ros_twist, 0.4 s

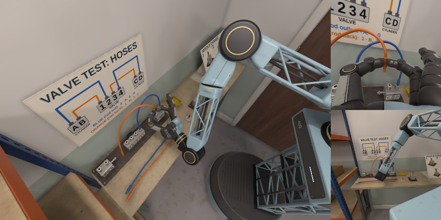R 796 8 217, 84 -52 14, -54 -83 14, 4, tips 0 -16 159, 30 95 176, 0 11 161, -30 96 175. Camera 624 401 831, 16 -55 -82, -96 -30 1

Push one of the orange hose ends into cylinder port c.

twist: {linear: {x: 0.031, y: -0.120, z: -0.142}, angular: {x: 0.36, y: 0.03, z: -0.24}}
gripper: {position: 0.000}
thumb: {thumb_x: 0.000, thumb_y: 0.000, thumb_z: 0.000}
index: {index_x: 0.000, index_y: 0.000, index_z: 0.000}
middle: {middle_x: 0.000, middle_y: 0.000, middle_z: 0.000}
ring: {ring_x: 0.000, ring_y: 0.000, ring_z: 0.000}
